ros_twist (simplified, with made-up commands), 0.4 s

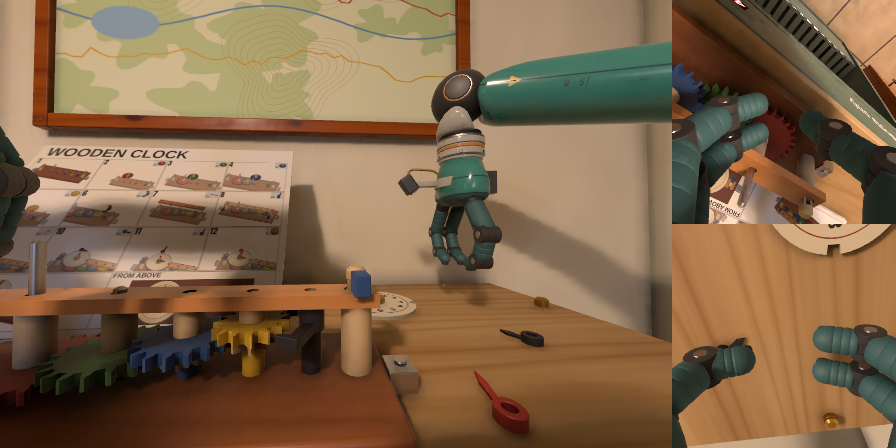R 497 -200 69, 0 0 -100, 99 -12 0, 34, tips 0 -26 130, 12 25 131, -12 25 131. L 287 179 102, 17 1 -98, -58 81 -9, 21, tips 0 19 145, 12 -19 146, -12 -18 147. Base. Camera 197 -6 123, 100 -6 2, -6 -100 0

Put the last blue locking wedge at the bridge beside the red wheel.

right_twist: {linear: {x: 0.037, y: 0.072, z: -0.025}, angular: {x: 0.00, y: 0.00, z: 0.00}}
right_gripper: {position: 0.034}
right_thumb: {thumb_x: 0.000, thumb_y: 0.000, thumb_z: 0.000}
right_index: {index_x: 0.000, index_y: 0.000, index_z: 0.000}
right_middle: {middle_x: 0.000, middle_y: 0.000, middle_z: 0.000}
left_twist: {linear: {x: 0.003, y: 0.090, z: -0.015}, angular: {x: -0.05, y: 0.04, z: 0.33}}
left_gripper: {position: 0.021}
left_thumb: {thumb_x: 0.000, thumb_y: 0.000, thumb_z: 0.000}
left_index: {index_x: 0.000, index_y: 0.000, index_z: 0.000}
left_middle: {middle_x: 0.000, middle_y: 0.000, middle_z: 0.000}
cmd_vel: {linear: {x: 0.000, y: 0.000}, angular: {z: 0.000}}
